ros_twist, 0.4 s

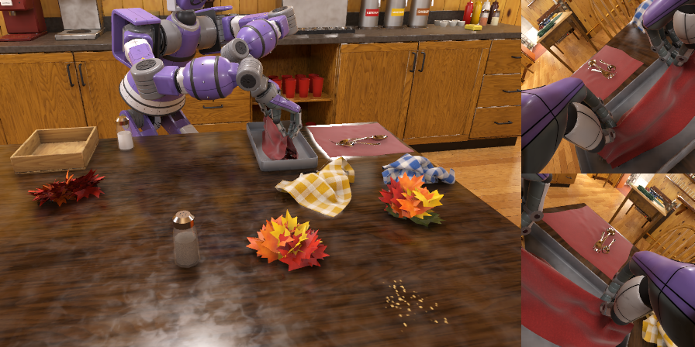R 660 -96 833, 3 5 -100, 51 86 6, 0, tips 16 45 122, 20 57 126, 4 53 124, -12 50 122. L 518 -15 848, 0 0 -100, -77 -64 0, 0, tips 15 -45 122, 21 -57 125, 5 -55 124, -13 -54 122. Base. Camera 1350 -999 1258, -59 68 -44, 75 66 0

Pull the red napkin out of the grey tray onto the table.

right_twist: {linear: {x: 0.005, y: 0.004, z: 0.019}, angular: {x: 0.00, y: 0.00, z: 0.00}}
right_gripper: {position: 0.000}
right_thumb: {thumb_x: 0.000, thumb_y: 0.000, thumb_z: 0.000}
right_index: {index_x: 0.000, index_y: 0.000, index_z: 0.000}
right_middle: {middle_x: 0.000, middle_y: 0.000, middle_z: 0.000}
right_ring: {ring_x: 0.000, ring_y: 0.000, ring_z: 0.000}
left_twist: {linear: {x: 0.007, y: 0.007, z: 0.010}, angular: {x: 0.00, y: 0.00, z: 0.00}}
left_gripper: {position: 0.000}
left_thumb: {thumb_x: 0.000, thumb_y: 0.000, thumb_z: 0.000}
left_index: {index_x: 0.000, index_y: 0.000, index_z: 0.000}
left_middle: {middle_x: 0.000, middle_y: 0.000, middle_z: 0.000}
left_ring: {ring_x: 0.000, ring_y: 0.000, ring_z: 0.000}
cmd_vel: {linear: {x: 0.000, y: 0.000}, angular: {z: 0.000}}
